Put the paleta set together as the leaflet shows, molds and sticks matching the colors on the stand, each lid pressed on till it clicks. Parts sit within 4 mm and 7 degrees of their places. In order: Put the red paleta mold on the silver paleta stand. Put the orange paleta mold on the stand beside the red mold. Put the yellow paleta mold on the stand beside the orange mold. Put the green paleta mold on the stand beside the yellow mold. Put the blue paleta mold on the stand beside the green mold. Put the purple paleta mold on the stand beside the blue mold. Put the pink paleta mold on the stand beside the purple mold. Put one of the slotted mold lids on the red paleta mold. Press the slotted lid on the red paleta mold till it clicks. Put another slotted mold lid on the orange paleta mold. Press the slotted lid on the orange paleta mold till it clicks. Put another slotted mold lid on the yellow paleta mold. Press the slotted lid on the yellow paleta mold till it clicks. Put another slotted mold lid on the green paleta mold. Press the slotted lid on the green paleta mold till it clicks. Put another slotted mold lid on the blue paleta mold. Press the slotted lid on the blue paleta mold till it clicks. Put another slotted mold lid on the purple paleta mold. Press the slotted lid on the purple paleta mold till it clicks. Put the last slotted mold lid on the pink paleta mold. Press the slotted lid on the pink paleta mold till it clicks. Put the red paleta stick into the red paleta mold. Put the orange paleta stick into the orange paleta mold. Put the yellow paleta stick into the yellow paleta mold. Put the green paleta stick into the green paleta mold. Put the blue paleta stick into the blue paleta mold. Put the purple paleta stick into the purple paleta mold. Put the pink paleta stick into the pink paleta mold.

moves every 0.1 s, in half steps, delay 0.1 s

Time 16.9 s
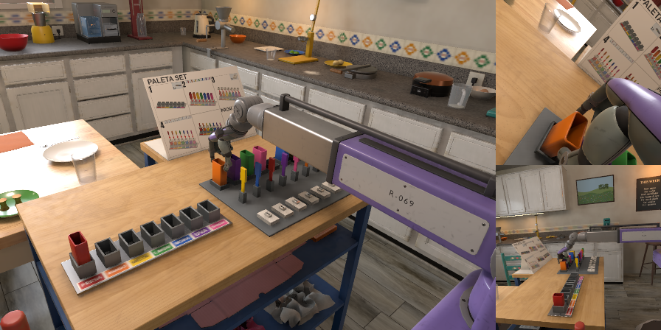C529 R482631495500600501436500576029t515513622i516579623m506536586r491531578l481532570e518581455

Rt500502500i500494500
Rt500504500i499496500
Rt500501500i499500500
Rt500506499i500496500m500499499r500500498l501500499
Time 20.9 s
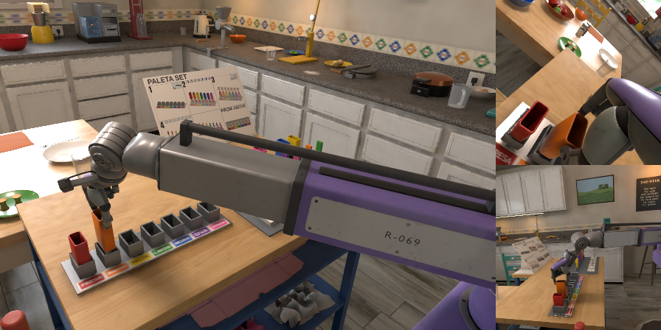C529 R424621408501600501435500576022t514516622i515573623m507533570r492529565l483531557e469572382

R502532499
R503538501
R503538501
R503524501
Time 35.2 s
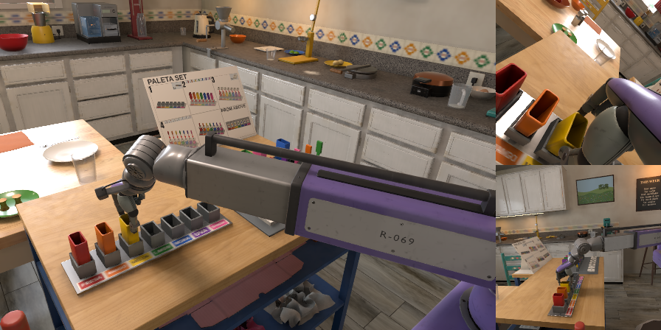C529 R435630417501600501437500577022t515515622i515573623m507532570r492528564l483531556e479580389

Rt500507499i500493499r500500499
Rt501500500i500499500r500500501l501500500
Rt500499500i500501500r499500500l499500500
Rr500500499l499500500
Rt499499500i500501500r500500499l500500501
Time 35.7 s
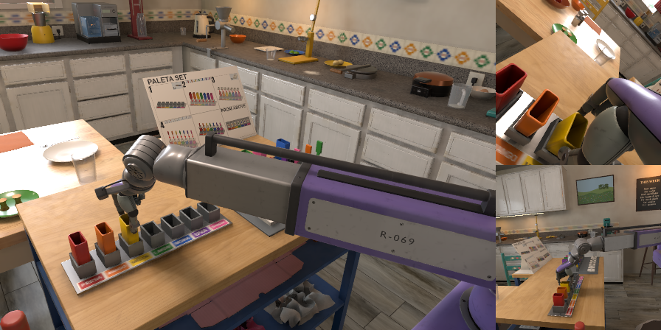C529 R435630417501600501437500577024t515514622i515575623m507532570r492528565l483531556e479580389

Rt500499500l501500500
Rt500495500i500505500m500500501r500500501l501500501
Ri500507500m500501508r499501505l500499505
Rt500498500m500501511r499501506l500501509
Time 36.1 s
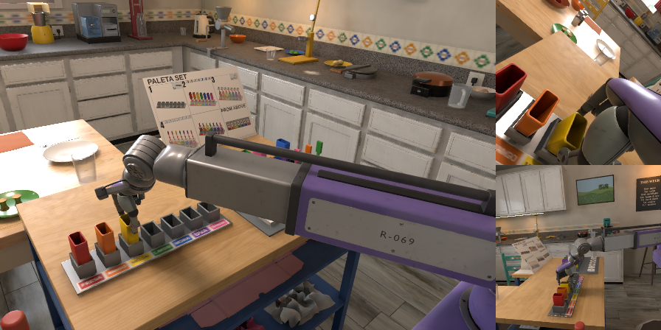C529 R435630417501600501437500577027t515512622i515577623m507532570r492528565l483531556e479580389

Rt500501500m500502511r499503507l500501506
Rt500502500i500502500m500503509r500502507l500502509
Ri500501500m500503506r500501506
Rm500501503l500501506
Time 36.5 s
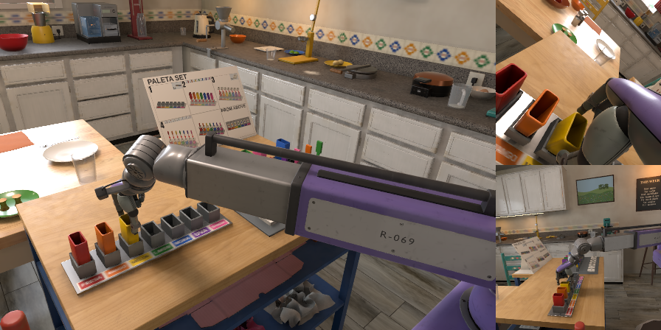C529 R435630417501600501437500577033t515510622i515583623m507534583r491531574l483531565e479580389

Rm500501502r500500501
hold
hold
R504472502t500497500i500503500
R508448509
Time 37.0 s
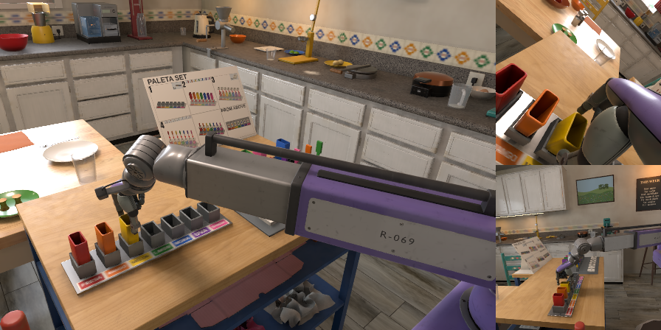C529 R435630417501600501437500577034t515511622i515583623m507536586r492531578l482532570e479580389

R529444536
R550458565
R566474586
R570482593
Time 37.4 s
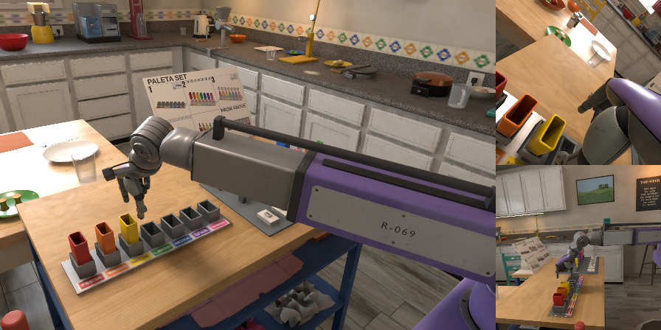C529 R440621423501600501437500577038t515508622i515586623m507536586r492531578l482532570e483573394

R571490594500498500500
R571492594
R571494594
R571496594
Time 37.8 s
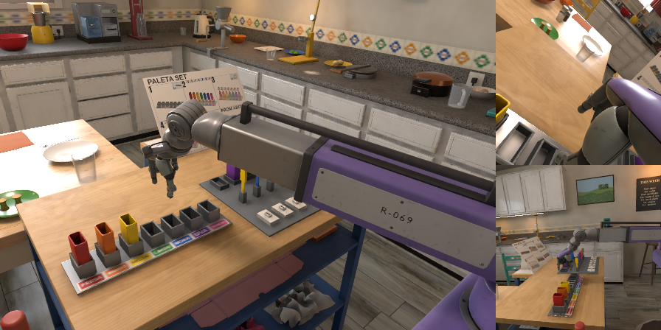C529 R453619441501600500436500577038t515508622i515586623m507536586r492531578l482532570e495571409

R572498596
R572496596
R571496594
R571496594
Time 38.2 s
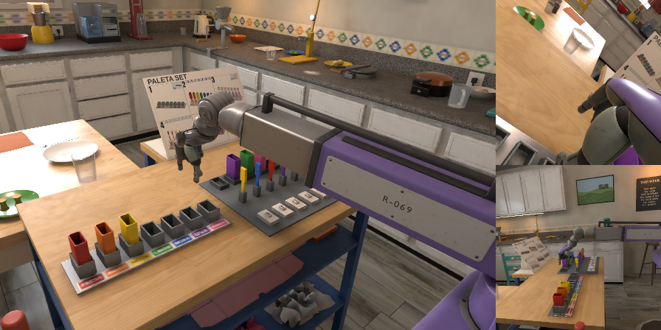C529 R468619462501600500436500577038t515508622i515586623m507536586r492531578l482532570e508571428

R571496594500500500500
R572496596
R574496595
R573498593501500502500
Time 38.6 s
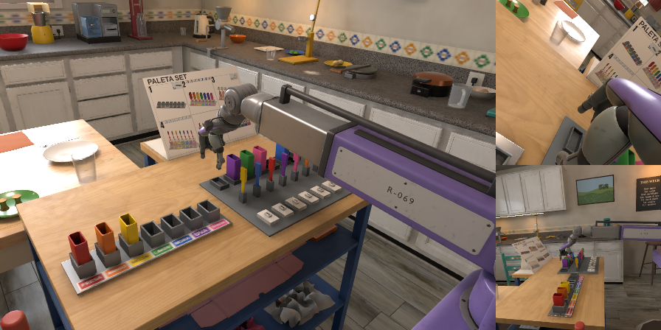C529 R481618480500600500436501577038t515508622i515586623m507536586r492531578l482532570e519570444

R571500594
R571500594
R570504593
R568510589
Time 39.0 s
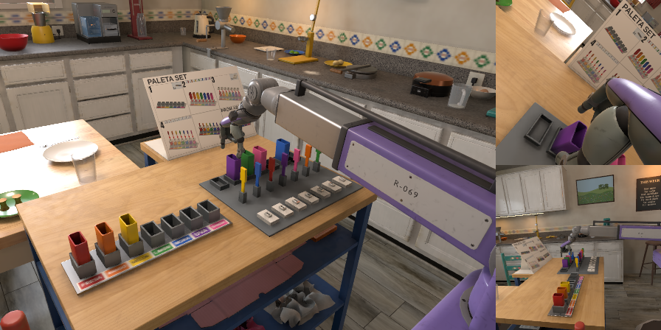C529 R492619496500600500435500576038t515508622i515586623m507536586r492531578l482532570e528571457

R555518574500500500500
R541522552
R522514526
R510506508
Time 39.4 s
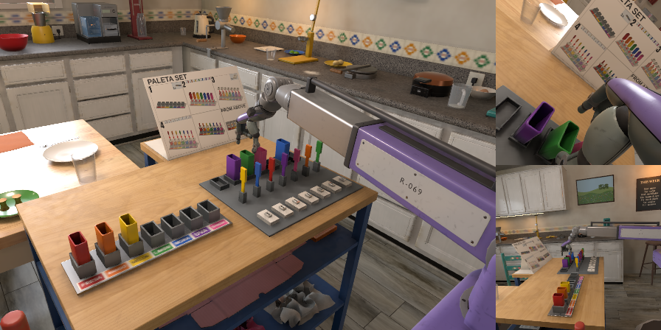C529 R503622511500600499435500576038t515508622i515586623m507536586r492531578l482532570e536573470

hold
hold
hold
hold
hold
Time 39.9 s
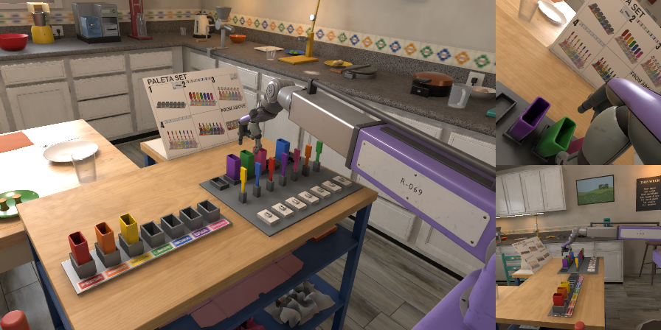C529 R504623512500600500435500576038t515508622i515586623m507536586r492531578l482532570e537574471

R501498497
hold
R501498497
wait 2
R500514500
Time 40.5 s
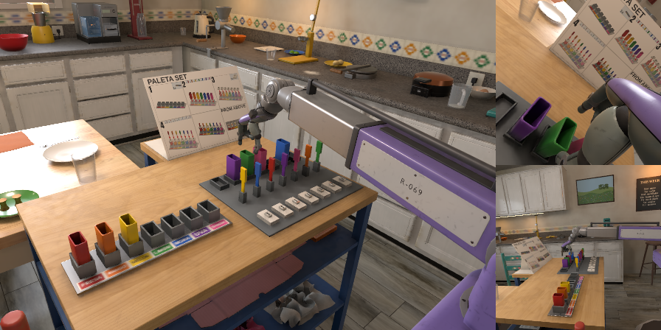C529 R504623512500600500435500576038t515508622i515586623m507536586r492531578l482532570e537574471

R498530501t500503500i500498500
R498538501t500506500i500494501
R500534500i500496500
R502520499t500502500i500494500
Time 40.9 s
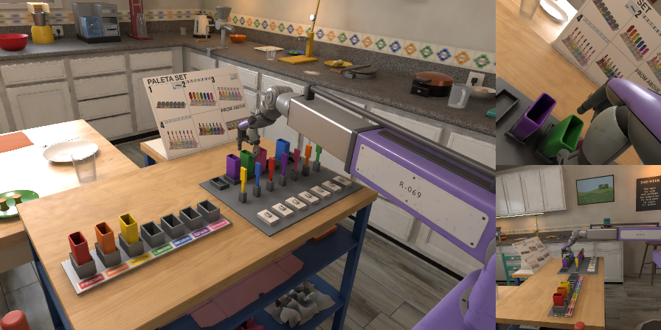C529 R503629512500600500435500576031t515513622i515582623m507536586r492531578l482532570e536580471

Ri500498500
R502498499t500501500i500498500
Rt500502500i500497500
Rt500504500i500497500
Rt500504500
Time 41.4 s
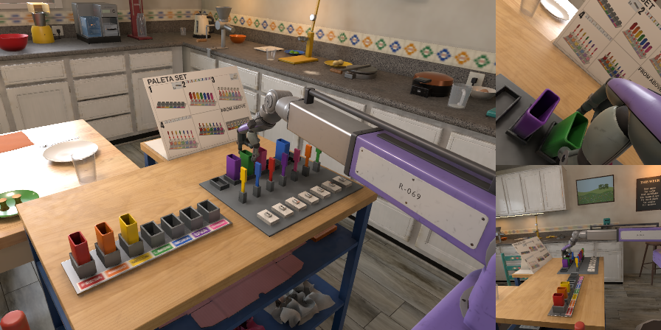C529 R503631512500600500435500576028t515514622i515578623m507536586r492531578l482532570e536581471

Ri500496500
Rt500501500
Rt500505498i500491499m500499498r500500497l500500499
Rt501511498i501487499m500498496r500499496l501499497
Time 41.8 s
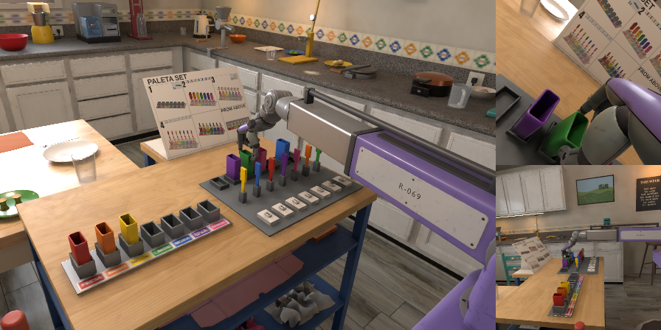C529 R503631512500600500435500576025t515515622i515575623m507536586r492531578l482532570e536581471

Rt501513498m500498496r500499496l502499496
R502484499t501515498i502488499m500498496r500499496l502499496
R502460499t501515497i502487498m500498496r500499496l502499496
R501430497t501514497i501487498m500499496r500499496l501499496
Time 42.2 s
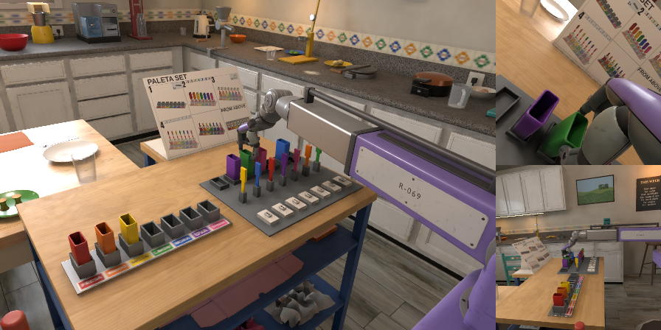C529 R503629512500600500435500576023t515516622i516574623m507534582r492530574l483531565e536580471

R497404492m500499496r500499496l501499496
R491390482m500499496r500499496
R481388467502500499500m500499496r500499496l500500498
R467408445t501513498m500499496r500499496
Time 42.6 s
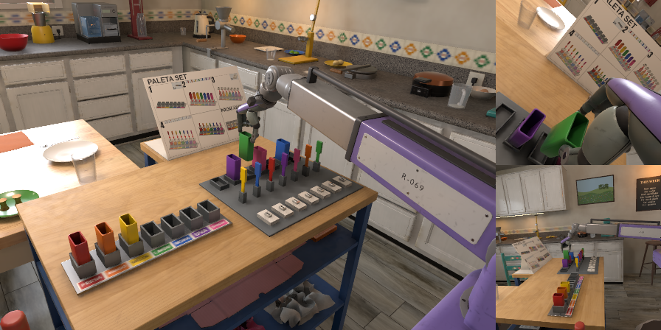C529 R502611510500600500436500576022t515517622i515574623m507533577r492529570l484529560e535567470

R451438422m500499496r500499496l500501499
R442474407
R434498400m500500497r500500497l500501499
R433512398
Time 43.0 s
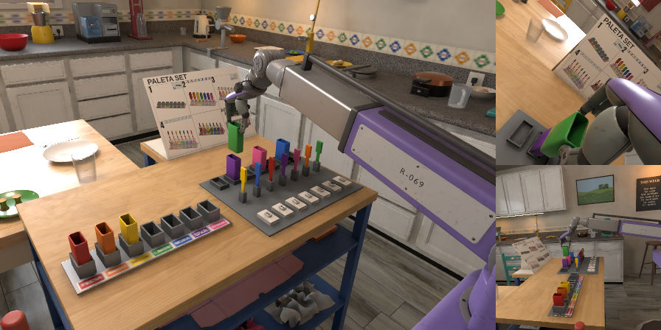C529 R491602493500600501436500577021t515516622i515574623m507532572r492528566l483530558e526556453

R434516400
R435518397m500501499r500501498l501501499
R436516398
R436516398
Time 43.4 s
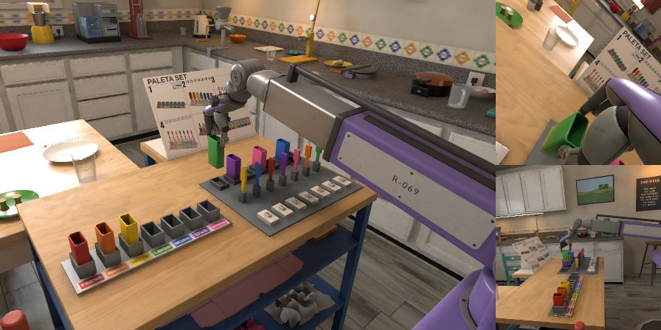C529 R479605476501600501436500577022t515516622i515574623m507532570r492528565l483531557e518559440

R434516400
R433516398
R434514400
R436514398
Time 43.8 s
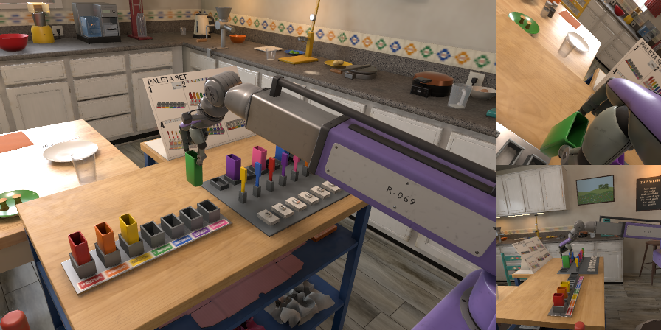C529 R466608456501600501436500577022t515516622i515574623m507533570r493529564l484531556e507562423

R436516398
R436520398
R435524401
R444530415
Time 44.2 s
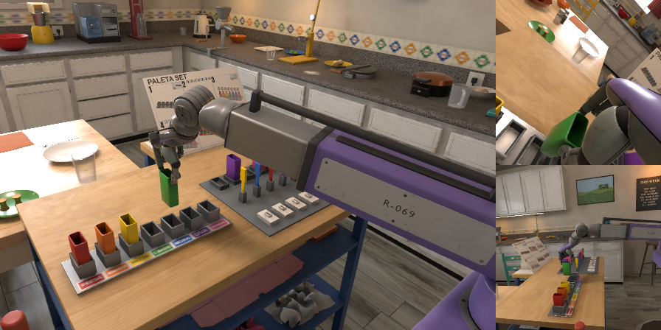C529 R453612437501600501436500577022t515516622i515574623m507533570r493529564l484531556e497565407

R461536437
R479532464
R492516484
hold
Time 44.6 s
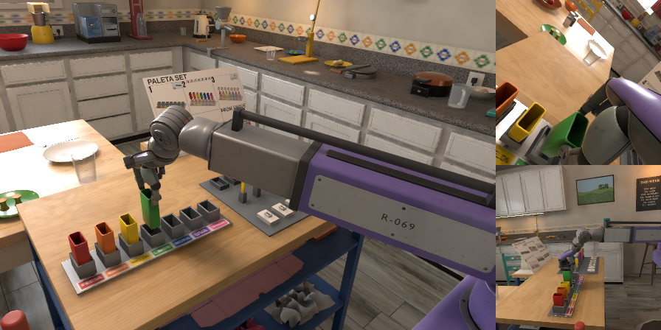C529 R446619426501600501436500577022t515516622i515574623m507533570r493529564l484531556e489570396

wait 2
Rt500513497r499500498
hold
R504498502
hold
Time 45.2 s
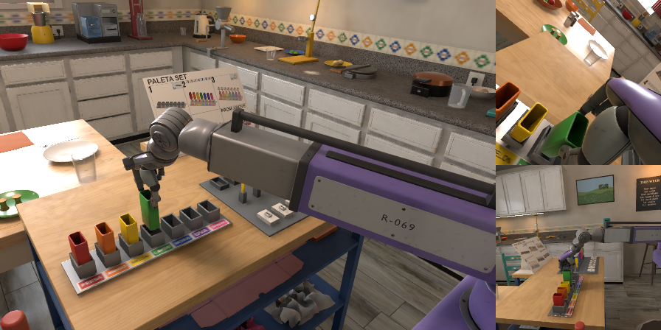C529 R446619425500600500436500576022t515516622i515574623m507533570r492529564l483531556e489571396

hold
hold
R504502499501502502500
R503508498
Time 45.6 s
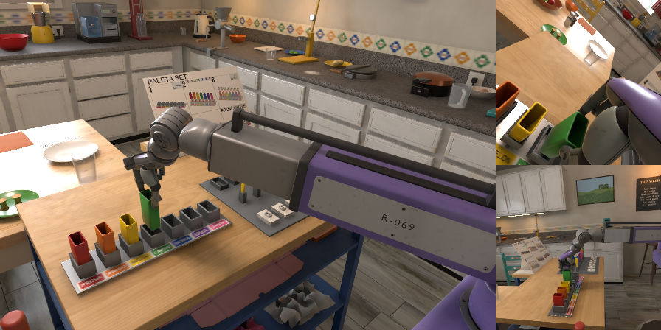C529 R446619426500600500436500577022t515516622i515574623m507533570r492529564l483531556e489571396

R503514498
R502518499
R503524501
R503532501
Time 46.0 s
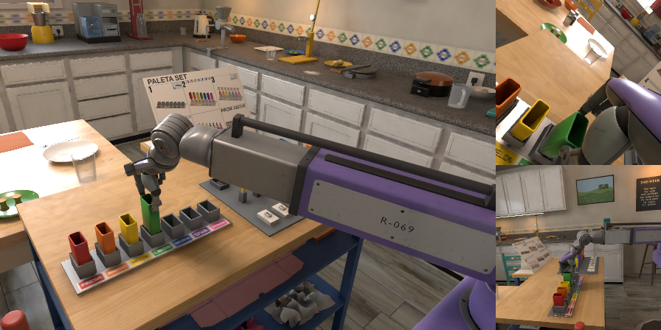C529 R446622425500600501436499577022t515516622i515574623m507533570r492529564l483531556e490573395

R503538501
R502536499
R502524499
hold
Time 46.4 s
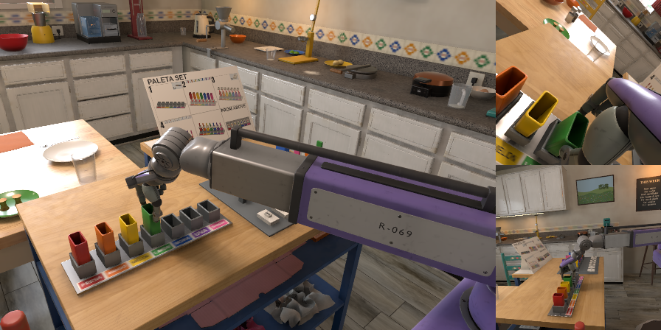C529 R446629425500600501436499577022t515516622i515574623m507533570r492529564l483531556e490579395

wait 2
Rt501510499i501490499r500500499
R503496501t500503500i500497500l500500501
Rt500499500i500501500r499500500l499500500
Rr499500500l501500500
Rt500499500i500501500r500500499l501500500
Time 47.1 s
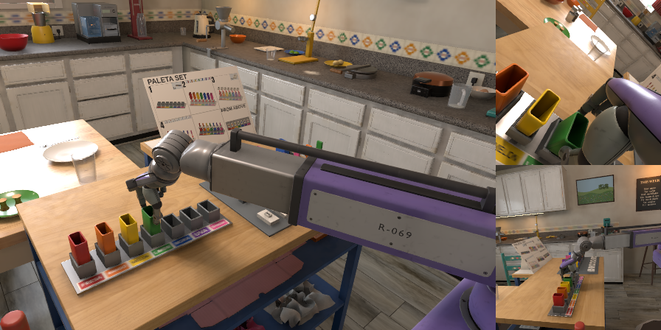C529 R446630425500600501436499577024t514515622i515575623m507533570r492529564l483531556e490580395

Rr501500500l501500500
Rt500497500i500503500
Rt500495500i500506500m500500505r500500503l500500502
Rt500497500i500506500m500501510l500500508
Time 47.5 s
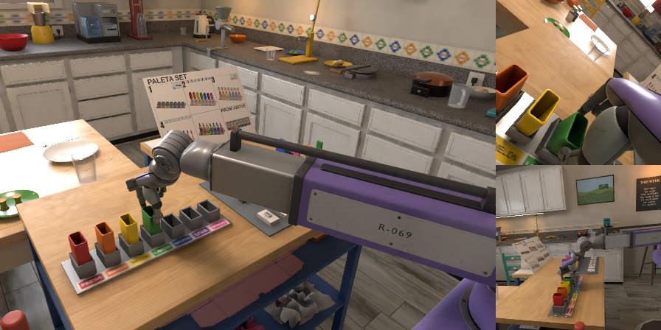C529 R446630425500600501436499577027t514513622i515578623m507533570r493529564l483531556e490580395

Rm499502511r499501509l499500511
Rt500501500m499503510r499501506l500500506
Rm500501503r499501504l500500505
Rt501501500m500501503r500501503l500500504
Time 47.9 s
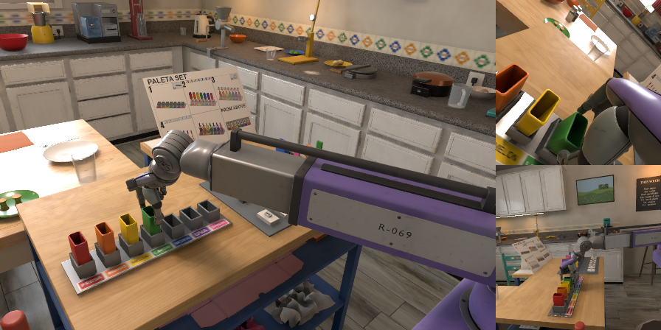C529 R446630425500600501436499577033t514511622i515583623m506535583r492529573l482531565e490580395

Rm500501503r500501503l500500504
Rr500501503l500501502
Rm500501503r500501502l500501502
Rl500501502
Rl500501502
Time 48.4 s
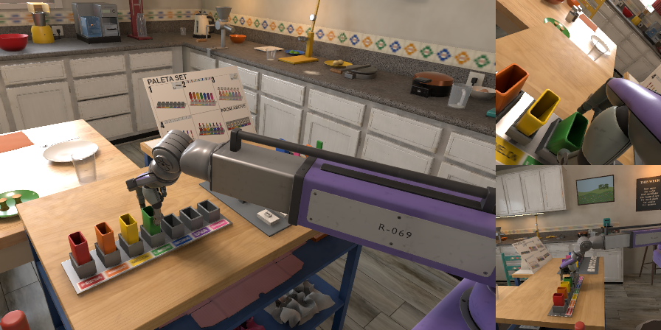C529 R446630425500600501436499577033t515512622i515583623m506536587r492531578l482532569e490580395

R503482501t500497500i500503500
R503456501
R515438516
R538436544
R561448572
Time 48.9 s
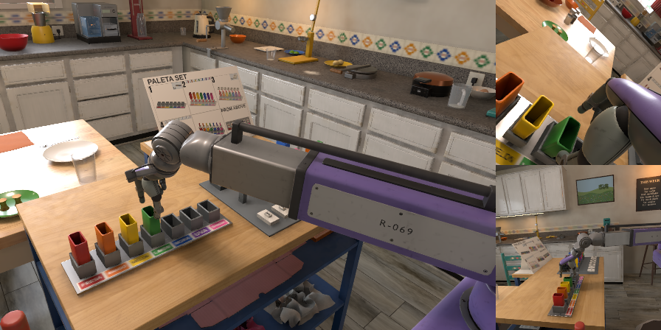C529 R446624426500600501436499577037t515509622i515586623m506536587r492531578l482532570e490575396

R572462589
R578478594
R578488597
R581492598
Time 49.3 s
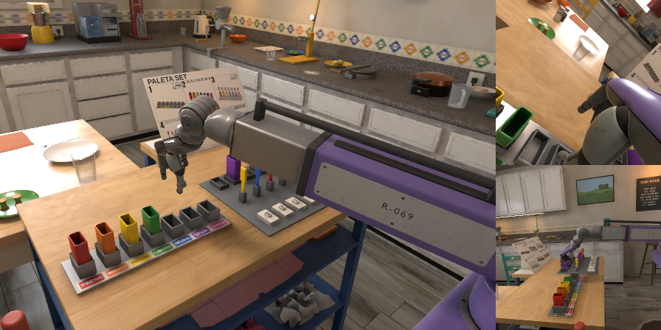C529 R461616444500600501436499577037t515509622i515586623m506536587r492531578l482532570e504568412

R581494598
R581496598
R580498596
R580498596
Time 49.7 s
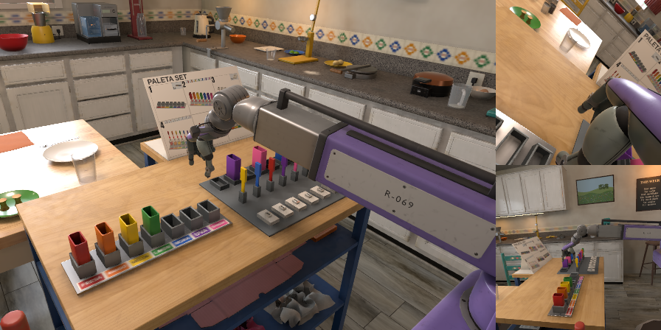C529 R475615463500600500436499577037t515509622i515586623m506536587r492531578l482532570e516568428

R580498596
R581496598
R580496596
R580496596
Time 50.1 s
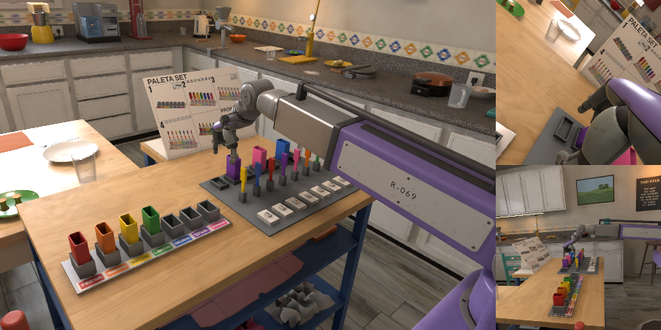C529 R488615479500600500436499577037t515509622i515586623m506536587r492531578l482532570e525568440

R580498596
R580498596500500500500
R580498596
R580496596
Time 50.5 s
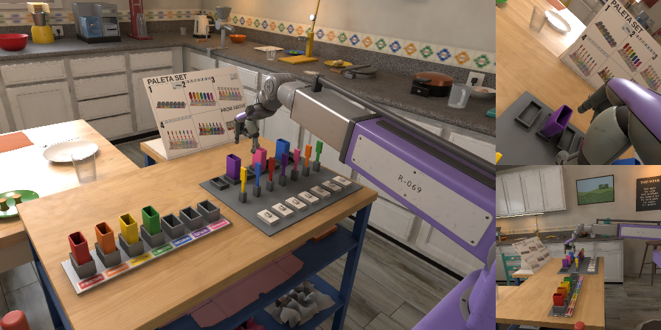C529 R503615498499600500436500577037t515509622i515586623m506536587r492531578l482532570e537568457

R580496596
R577498596
R578504597
R578510594
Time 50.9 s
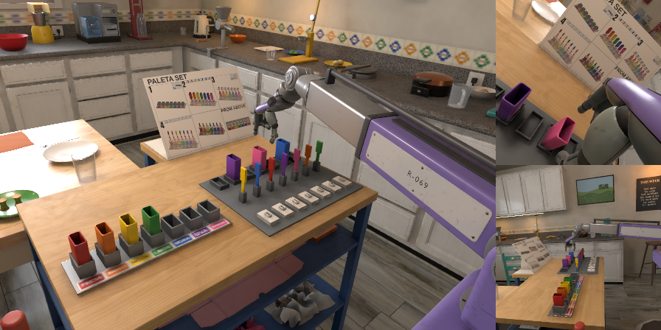C529 R520615519500600500436500577037t515509622i515586623m506536587r492531578l482532570e552567479

R577518593
R566528579
R546538556
R527534530
